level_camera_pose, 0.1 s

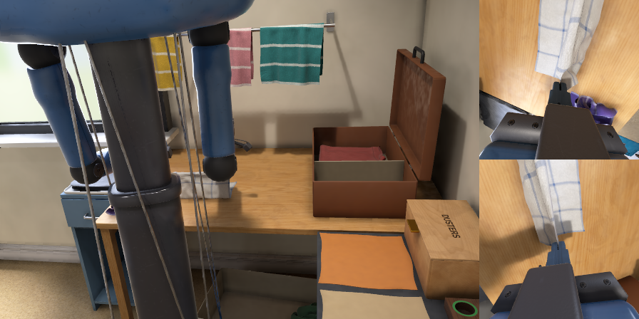R -100 648 1462, -4 96 29, 10 -28 96, 2. L -339 647 1487, 10 96 27, -10 28 -95, 2. Base. Camera 1516, -3 38 92, 100 8 0
R475662615496596529510472596002 L415662622510596527490528405002 B500500500

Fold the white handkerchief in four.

R476664620496595530509471595000 L416664626510595529490529405000
